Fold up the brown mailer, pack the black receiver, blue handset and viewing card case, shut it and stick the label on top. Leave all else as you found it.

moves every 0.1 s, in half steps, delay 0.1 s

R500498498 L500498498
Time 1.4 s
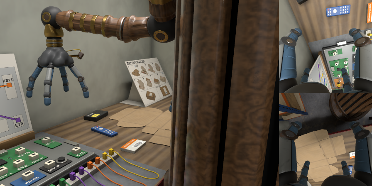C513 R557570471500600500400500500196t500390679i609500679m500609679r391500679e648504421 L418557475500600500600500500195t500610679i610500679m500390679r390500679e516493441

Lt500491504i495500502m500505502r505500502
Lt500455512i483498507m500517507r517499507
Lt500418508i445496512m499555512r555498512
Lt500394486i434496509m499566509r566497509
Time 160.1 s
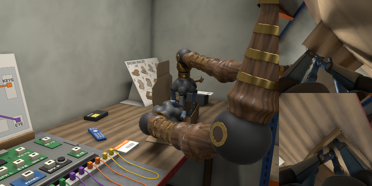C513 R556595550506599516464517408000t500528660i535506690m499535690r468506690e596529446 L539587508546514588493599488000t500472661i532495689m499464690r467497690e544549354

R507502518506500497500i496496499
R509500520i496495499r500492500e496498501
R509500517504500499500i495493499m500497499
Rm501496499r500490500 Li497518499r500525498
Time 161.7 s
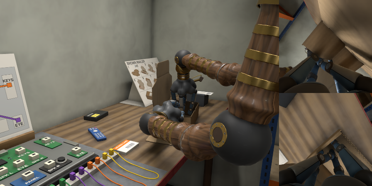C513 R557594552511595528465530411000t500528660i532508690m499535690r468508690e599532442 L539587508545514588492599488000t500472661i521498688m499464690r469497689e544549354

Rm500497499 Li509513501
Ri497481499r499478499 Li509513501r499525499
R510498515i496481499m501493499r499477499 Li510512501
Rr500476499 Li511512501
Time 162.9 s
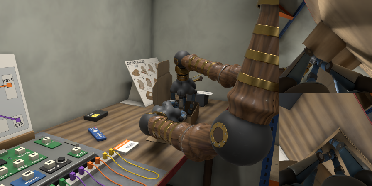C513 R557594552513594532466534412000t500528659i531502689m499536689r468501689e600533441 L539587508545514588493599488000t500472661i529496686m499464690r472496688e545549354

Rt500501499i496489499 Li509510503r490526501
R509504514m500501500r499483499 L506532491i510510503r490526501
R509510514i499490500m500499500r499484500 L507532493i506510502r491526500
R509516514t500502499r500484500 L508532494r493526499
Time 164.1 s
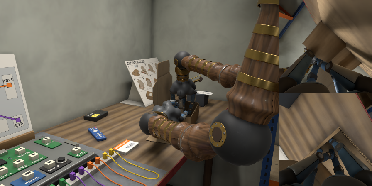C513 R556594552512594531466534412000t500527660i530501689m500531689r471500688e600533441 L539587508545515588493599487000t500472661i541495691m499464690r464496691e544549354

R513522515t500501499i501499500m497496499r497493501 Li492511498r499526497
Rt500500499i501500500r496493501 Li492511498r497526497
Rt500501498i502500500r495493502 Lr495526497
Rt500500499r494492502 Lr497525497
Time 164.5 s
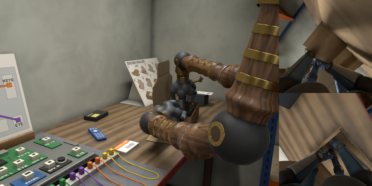C513 R557595553512594532466534412000t500526660i530503689m499530688r471502689e601533441 L540587508546515588492599487000t500472661i530495689m499464690r470497688e543549354

Rt500501499i501500500m498498499 Li502511500r494525498
Rt500500499i503500501r499492500 Li503511500r491525500
R509514511501502499500t500501499m498500499r500492500 Li504511501r489525501
R506502506493500501500t500499500i502500501m498501500r499492500 Li505511501r491526501
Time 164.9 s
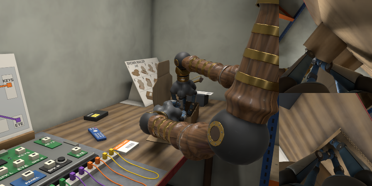C513 R557595553512594532466534412000t500525659i531504689m499529687r471503689e601533441 L540587508546515587492599487000t500472661i527495688m499464690r473496686e543549354

R500492500486500503500t500501499m498502500r497491500 Li505511501r489526502
R497488494483502506500t500500501m500502500r491492501e475480512 L501530496i506512501r491526501
R496488490485502507500t500501500i500501500m501504501
R496488487490500504500i499501500r488496501 L503528494r492527500
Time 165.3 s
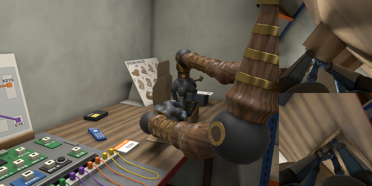C513 R557593551508597521465523409000t500525660i533504690m498532687r472499689e598530444 L540587509546515588492599487000t500472661i529494688m499464690r471496688e544549354

R494486489496502507500m501499500r489497501
R496488496502506518500t500501500r490498500 L504526493
R499494504506510528500t500502500m500497500r490499500 Lr493527500
R500496506507510532500t500502499m500499500r495500499 L504526493
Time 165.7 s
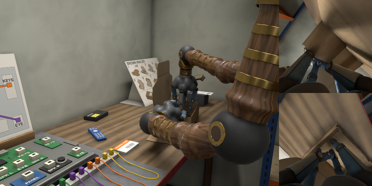C513 R555590550498598520460518410000t500526660i532505690m499533688r466497690e598531442 L540587509546515588492599488000t500472661i530494689m499464690r470497688e544549354

R500494506507510532500r494501500 Lr494526500
R500494506507510532500m500497499r494502500e532522473 Li504512501r493526500
R499494507509510534500t500502499r497503500 Lr492526500
R499496507509510534500r499503500 Li504512501
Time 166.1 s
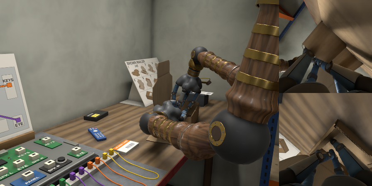C513 R554589551476593527450512414000t500527659i532505690m499532688r460500689e605536436 L540587509546514588492599488000t500472661i532495689m499464690r467497690e544549354

R499496507507510532500i501500500m500498500r505503500 Li504512501
R497496506507510532500t500501499r507502500
R497496506507510532500i500499500e546522476 Li503511501
R500494506507512532500m500496499r506500500
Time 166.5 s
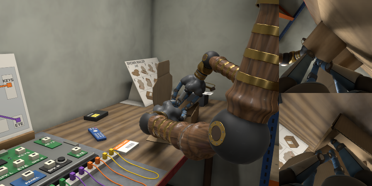C513 R552587552457583535441503419000t500528660i533506690m499533689r463503690e615541431 L540587509546514588492599488000t500472661i533495690m499464690r465497690e544549354

R499494507505514532500m500495499 Lr496526499
R497492509500516531500e528510483 Li503511501
R499492510495518528500t500500499m500500499e507502484 Li500511500r495526499
R500490508487520521500t500501499i499499499e480494489
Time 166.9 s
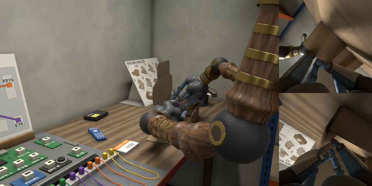C513 R551585554443571542433489427000t500527660i533506690m499533689r468503690e623545427 L540587509546515588492599488000t500472661i538495691m499464690r462497691e544549354

R500492508486518514500e470490493 Li494510498r498526498
R500496506493510507500i500499500m500500501 Li493510498
Ri499500500 Li493509498r499526498
Rt500501499 Li506509500r499526498
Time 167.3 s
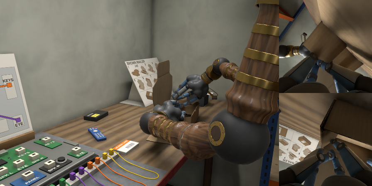C513 R551583556441568543427478435000t500528659i532505689m499535689r468503690e619543425 L540587509546515588492599487000t500472661i526497689m499464690r464497691e544549354

Ri500499500m500499500 Li510508501r501525498
Rt500501499 Li512507501r501525497
Li511507501r501525497
R499500501t500502499i501499501 Li511507500r500525498
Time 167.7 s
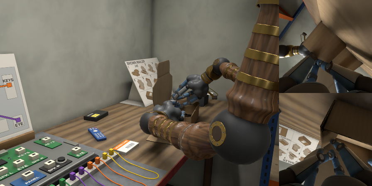C513 R552583556441568543427478435000t500528659i531506689m499535689r468503690e619543425 L540587509545515588492599488000t500472661i526495689m499464690r470497689e544549354

Rm500498500 Lr498525498
Li506512500r497524499
Rt500501499 Li509514501r494524500
Ri499499499m500498500 Li508514502r491524501
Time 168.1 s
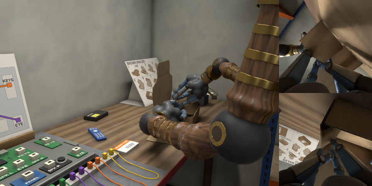C513 R551583556441569543427478435000t500529660i532506690m499536690r468503690e619543425 L539587509546514588493599488000t500472661i530491687m499464690r474497688e544549354

Li510515503
Ri501498500 Li506516502r493524500
Rt500501499i503498501 Li505516502r493524500
L506530491i504517501
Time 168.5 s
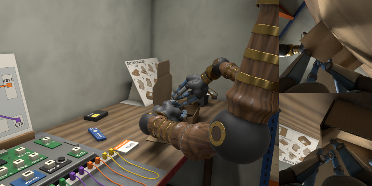C513 R551583556441569543427478435000t500528660i531506689m499537690r468503690e619543425 L539587509546514588493599488000t500472661i534492689m499464690r469497689e544549354

L504534493
R501504504504496496500m500497500 Li503518501r495524499
R503508506511492491500 L506534491i503518501
R506508508514490491500t500501499m500495499 Li502519501
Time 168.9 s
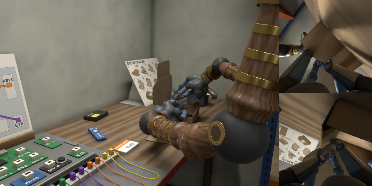C513 R551583556442569543428481433000t500528660i533506690m499538691r468503690e619543426 L539587509546514588493599488000t500472661i534493689m499464690r469496689e544549354

R506508508514488491500t500501499m500496499
R507510510517484489500i500497500m500496499 Lr493526500
R509510514520480486500t500501499m500496499e526508514 Li505518501r492526500
R509510514515482487500i501496500
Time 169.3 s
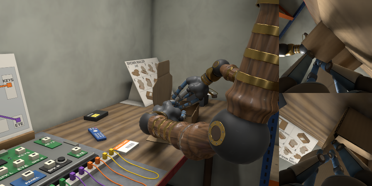C513 R553585558442568545435496424000t500528660i532508689m499537691r468503690e626546428 L539587509546515588493599487000t500472661i531494689m499464690r468496690e544549354

R507510510511488491500i502493500 Lr494526499
R506512508507492490500i502492501 Li506517501
R504514507506494489500i503491501 Li506517501
R503516506501496490500t500500499i503490501 Li507517501r494526499
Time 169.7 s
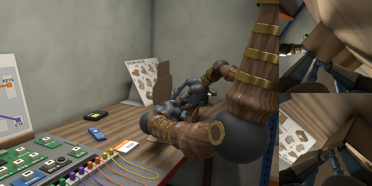C513 R553586559443569545443506418000t500528660i529513688m499536690r466502690e628546430 L540587509546515588492599487000t500472661i535495691m499464690r468496690e543549354

R504518504500498492500i505489502r503502499 Li503517500
R503516506501500493500t500502498i508487503 Li501517499
R503518506501500493500t500503498i509486504r507504498 Li503517500r495527499
R503518506500498492500i511484504 Li506517500
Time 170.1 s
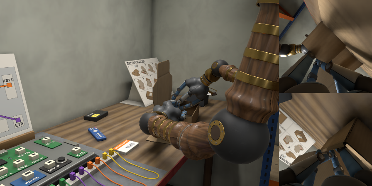C513 R553587558445570545444508418000t500527660i525514687m499536690r463501691e627546430 L540587509546515588492599488000t500472661i532495690m499464690r468496689e543549354

R503520506t500502498i511483504r508505498 Li505517500
Rt500500499i512482503m500497499r508506498
R503520506499500493500i512481503r509507498
Rt500503497i516481504m500498499r509508498
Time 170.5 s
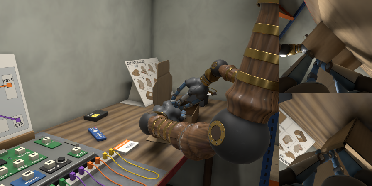C513 R553587558446571545444509417000t500527660i525512687m499535690r462500691e628546430 L540587509546514588493599488000t500472661i529495689m499464690r469496689e543549354

Rt500502499i517480504r510509498 Li508516501r493527500
Rt500501500i518479504r511510497 Li509516501
Ri518478504m500498500r513510497
Ri520477504r514511496 Li508516501r493527499
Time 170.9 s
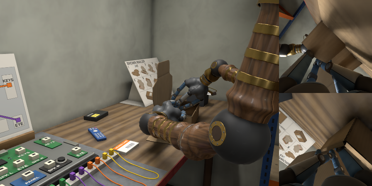C513 R553587558446571545444509418000t500528660i526511688m499536690r463500691e627546430 L539587509545514588493599488000t500472661i530495689m499464690r465496691e544549354

Ri519476503r515512496 Li509516502r496527498
Ri515475502m500499500r515513496
Ri514475501r516513495 L507534496i507516501r493527499
R507518507500498497500i520474502r516514495 Li507516501r494527499
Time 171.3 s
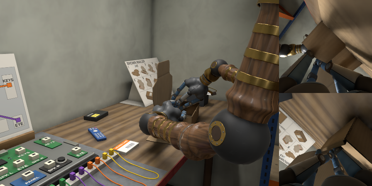C513 R553587558446571545444509418000t500528660i528509689m499537690r464500691e627546430 L539587509546514588493599488000t500472661i533495690m499464690r468496689e544549354

R506508508501500504500i521473502r516515495
R506500508503498508500i521473501r517515494e518506498 Li508515501
R507492507506496506500i520473501r516515494e518506498 Lr494528499
R509494508508496500500i511474499m500497499 Li506515500
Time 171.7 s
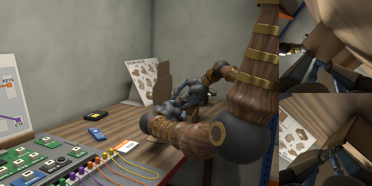C513 R552585558441567545444506417000t500528660i535505691m499537690r475511687e630547430 L539587509546514588493599487000t500472661i532495690m499464690r469496689e544549354

R510498510510494496500t500501499i510476499m500497500r495494502
R511504508507494493500i510477498r488489504
R511510511504498493500i509477498r488490504 Li506515501r492528499
R511516511503500491500i513477498m500495499 Lr491529499
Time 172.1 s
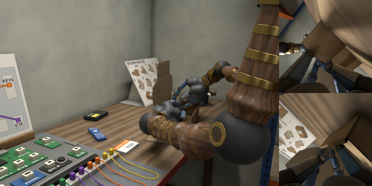C513 R552585557440566545447509416000t500528660i537504691m499538691r473506688e633548430 L539587509545514588493599487000t500472661i530495689m499464690r470496689e544549354

R513518513503500489500t500501499i517478499m500496499
R513520513501500487500i513478499 Li507515502
R513518513501500490500i513478501m500496499
R513518513501500490500i512479502 Li508515501
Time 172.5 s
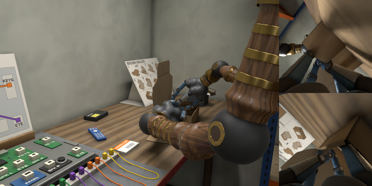C513 R552587557443569544449512415000t500528660i535504687m499537691r466504690e631547430 L539587509546514588493599488000t500472661i533495690m499464690r470496689e543549354

R514520514m500496499r502500500 Lr491528499
R514522514500502489500t500500499i512479502
R511524514i512479503r505500499 Lr492528499
R511524514498502490500t500502498i512479503r507499499 Lr489528500
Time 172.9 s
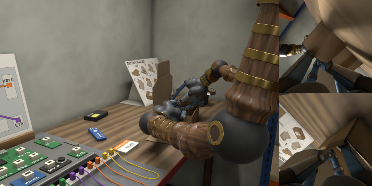C513 R552587557444570544449513415000t500527660i533504687m499536690r463504691e630547431 L540587509546514588493599488000t500472661i531495689m499464690r470497688e543549354

Rt500503498i512479503r509499498 Li509514502
Ri510480502
Ri511480502r511499497 Lr493527499
Rt500500499i511480502m500498499 Li505514500r493527499
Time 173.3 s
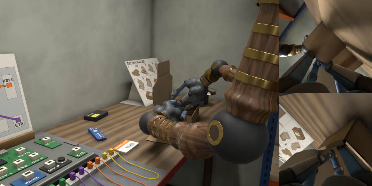C513 R552587557445571544449513415000t500528660i530504688m499536690r461504691e630547431 L540587508546514587492599488000t500472661i535495691m499464690r467497689e543549354

R510522515r514499497 Lr494527499
R510514515500504500500t500498502i513480502m500499500
R509504514499508510500t500497503i515481502m500499500r515499497e507502496
R507492513493514516500i515481502r515497496 Lr493527500
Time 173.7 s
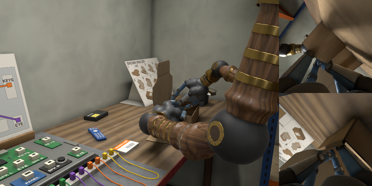C513 R552587557443569544448511415000t500527661i531504689m499536690r465506690e631547430 L540587509546514588493599488000t500472661i532495689m499464690r469497689e543549354

R506484511487520518500t500501500i514482502
R506488514482522513500t500504496i510484501m500497499r507496498 Lr493528499
R506496517477518506500t500502499m500498500r500497500 Lr492528499
R506500517473516502500t500503498i500487499m500498500r493500502 Lr495528499
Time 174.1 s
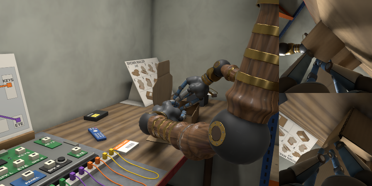C513 R552584558440567544436494423000t500527661i543499692m499535690r478502687e628546429 L539587509545514588493599487000t500472661i534495690m499464690r465496691e544549354

R506502517472518500500t500501499i498488499r491502503 Li504514501r494528499
R506504517475516500500t500502498m500496499r492502502e432470520 Lr495528498
R504506516477514500500t500503498i497490499 Li503514500r491528499
R504508516477514500500t500503497i495491499 Li504514500
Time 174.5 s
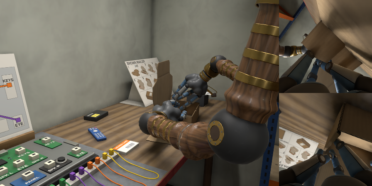C513 R552584560443574536428477434000t500527661i543497692m499535690r469503690e613540433 L539587509546515588492599487000t500472661i535494690m499464690r467496690e543549354

R503508514477514500500i493491498m500497500 Li503514500r494528498
R503512514484510499500t500501500i492492498m500497500
R503520511i491493498m500496499
R503524511t500502498i492494498m500497499 Lr493527499
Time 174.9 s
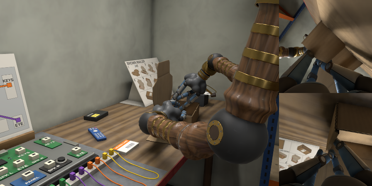C513 R553586562446579529424468444000t500527661i539498691m499537691r468504690e604535438 L540587509546515587492599488000t500472661i531494689m499464690r470497689e543549354

R503526511t500500499i491495498m500497499 Lr491527500
R503528511t500502497i492496498m500497499
R504530513i490497498m500497499e503500503
R503532511t500499501i489496498m500498499e501500501 Li506514501
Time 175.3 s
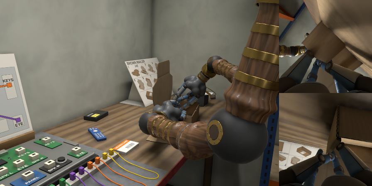C513 R553589562446579529424468444000t500532656i537504691m499538690r468504690e605536439 L540587509546514587492599488000t500472661i531495689m499464690r468497689e543548354

R503530508i489494497m500494499
R501528507t500496503i490493498m500492498 Lr493527499
R501528507t500495505m500492498
R501530507t500494506i488492497
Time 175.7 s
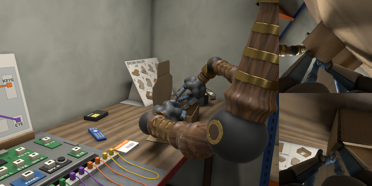C513 R553590563446579529424468444000t500535652i535506690m499540690r468504690e604535440 L540587509546514587492599488000t500472661i532495689m499464690r468497689e542548354

R501532507t500493507i490492497m500492498
R501532507t500492507i489492497m500496499 Lr492527500
Rt500491508i487491497
Rt500490509i487491497
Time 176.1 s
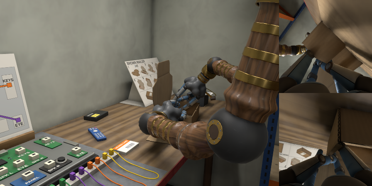C513 R553591563446579529424467444000t500536650i535507690m499540690r468504690e604535440 L540587509546514587492599488000t500472661i532495689m499464690r465497691e542548355

Rt500487513i486490496 Lr493527499
Rt500486514m500496500 Lr495527498
Ri486490496 Lr496527498
R501536507t500487512i485490496 Lr499527498
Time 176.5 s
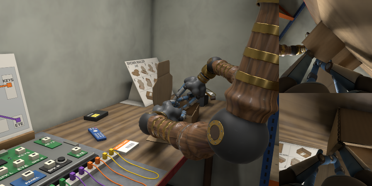C513 R553591563446579528423467444000t500536650i534507690m499541690r468504690e604535441 L539587509546514588493599488000t500472661i532495689m499464690r462497691e543548354

R500538506t500488512m500492498 Li505514501r499527498
R500540506t500489512i484489496m500493498 Lr496526498
R500542506t500491510m500493498 Li504514501r497526498
Rt500490511i483488495m500497500 Lr498526497
R501542504t500491510 Lr497526497
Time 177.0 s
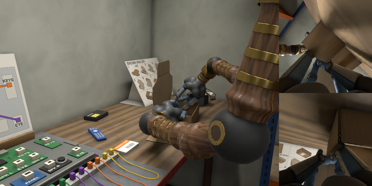C513 R553591563446579528423467445000t500537648i534507690m499540690r468504690e604535441 L539587509545514588493599488000t500472661i535496690m499464690r465497691e543548354

Rt500490508m500497500 Li505512501r499526497
Ri483487495m500493498 Lr495526497
R500542503t500490508 Li503512500r493526498
R501542504t500493507i482487495m500493498 Li501511500r492526499
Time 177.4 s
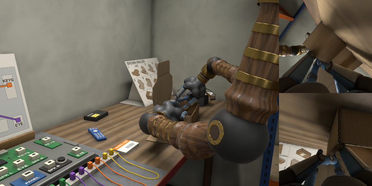C513 R553591563446580527423467445000t500537645i534507690m499541690r468504690e604535442 L540587508546515587492599488000t500472661i536496691m499464690r471497688e543548354

Rt500491510i482486495m500498500 Li501511500r489526500
Rt500489512 Li503511500r488526500
Rt500490510 Li502511500r491526500
Rt500492509i482485495 Li505510500r487526501
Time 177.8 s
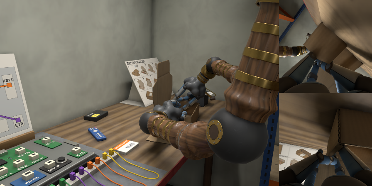C513 R553591563446580527423467445000t500537644i533507690m499541690r468504690e604534442 L540587508547515587491599487000t500472661i532496690m499464690r469497688e542548354

Li506510500r487526501
R501538504t500491511 Li506510500
R503524503t500492510i483484495 Lt500497497i507510500r492526500
R501510501t500489513i484484495 Li507510500
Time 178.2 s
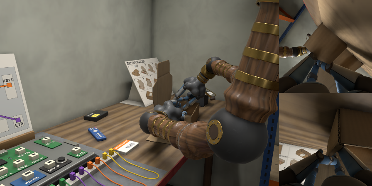C513 R553591563446580527423467445000t500537643i533507690m499541690r468504690e604534442 L541587508547516587490599487000t500472661i530495690m499464690r464497689e542548354

R501496501t500493510i484484495e508508480 Lt500497497i508510500r495526499
R500486500t500494508i484485495 Lt500496497i510510500r499527498
R500492497496504501500t500496505 Li511511500r499527498
R500502494480506500500t500498504i484489495m500498500 Lt500497497i513511500r500526498
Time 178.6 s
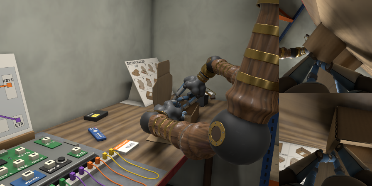C513 R552589562446579528423468444000t500531651i533502690m499538690r468504690e604535439 L540587509545516588489599487000t500472660i531494690m499464690r466497690e544549354

R500508492473506502500t500501501i485491495m500497500 Lt500498498i513514500r499526499
R500508492473506502500t500503500i487492495m500497500
R500506494482504499500t500498504i489496495m501500500 Lt500498498i509516500r494527500
Rt500500501i492499497 Li508517501r492527500
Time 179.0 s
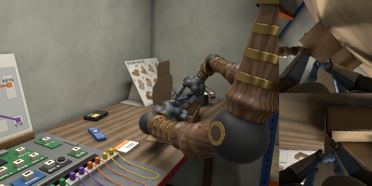C513 R552590559446583516422457455000t500531653i522494687m499538690r468504690e599531445 L539587509545514588493599487000t500472660i536491687m499463690r472496689e544549354

Ri494501497m501500500 Li507518502r493527499
Rt500496504i497503499m500501500 Li506519502r493527499
Rt500502499i498504499
Rt500499501i500504500m500499500 Li504520502r490527500
